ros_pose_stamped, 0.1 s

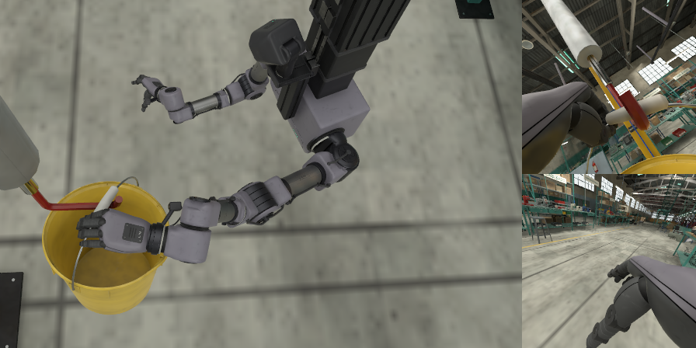R 453 -458 923, 46 -17 -87, -11 -98 14, 96, tips 15 -12 123, 26 105 124, 5 106 125, -16 106 122, -40 102 103. L 751 229 1722, 74 -45 -50, -43 26 -86, 0, tips 13 -40 122, 20 -46 124, 5 -45 124, -10 -43 120, -28 -48 109. Base. Camera 663 587 2779, -26 -28 -93, -90 42 12
right_pose: {position: {x: 0.4530, y: -0.4580, z: 0.9230}, orientation: {x: 0.967, y: -0.039, z: 0.239, w: 0.081}}
right_gripper: {position: 0.0960}
right_thumb: {thumb_x: 0.0150, thumb_y: -0.0121, thumb_z: 0.1231}
right_index: {index_x: 0.0259, index_y: 0.1054, index_z: 0.1244}
right_middle: {middle_x: 0.0050, middle_y: 0.1063, middle_z: 0.1253}
right_ring: {ring_x: -0.0161, ring_y: 0.1062, ring_z: 0.1217}
right_little: {little_x: -0.0397, little_y: 0.1020, little_z: 0.1032}
left_pose: {position: {x: 0.7506, y: 0.2289, z: 1.7217}, orientation: {x: -0.423, y: 0.757, z: -0.435, w: 0.244}}
left_gripper: {position: 0.0000}
left_thumb: {thumb_x: 0.0133, thumb_y: -0.0404, thumb_z: 0.1224}
left_index: {index_x: 0.0203, index_y: -0.0462, index_z: 0.1242}
left_middle: {middle_x: 0.0050, middle_y: -0.0453, middle_z: 0.1245}
left_ring: {ring_x: -0.0105, ring_y: -0.0433, ring_z: 0.1197}
left_little: {little_x: -0.0283, little_y: -0.0480, little_z: 0.1089}
base: {forward: 0.0000, left: 0.0000, turn_left: 0.000}

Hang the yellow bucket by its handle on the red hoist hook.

right_pose: {position: {x: 0.4530, y: -0.4580, z: 0.9228}, orientation: {x: 0.967, y: -0.039, z: 0.239, w: 0.081}}
left_pose: {position: {x: 0.7503, y: 0.2299, z: 1.7187}, orientation: {x: -0.423, y: 0.757, z: -0.434, w: 0.243}}
left_thumb: {thumb_x: 0.0186, thumb_y: -0.0681, thumb_z: 0.1091}
left_index: {index_x: 0.0193, index_y: -0.0297, index_z: 0.1159}
left_middle: {middle_x: 0.0050, middle_y: -0.0373, middle_z: 0.1198}
left_ring: {ring_x: -0.0107, ring_y: -0.0429, ring_z: 0.1199}
left_little: {little_x: -0.0279, little_y: -0.0480, little_z: 0.1089}
